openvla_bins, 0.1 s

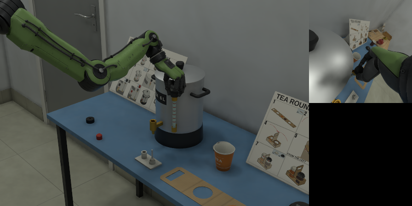R 76 -40 1784, 2 89 45, 87 21 -45, 13, tips 12 28 125, 18 67 125, 7 45 69, -10 41 62. Base. Camera 1026, -1 -90 -44

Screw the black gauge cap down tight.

128 128 128 128 128 128 0 125 116 131 127 139 130 128 128 128 128 128 128 128 128 128
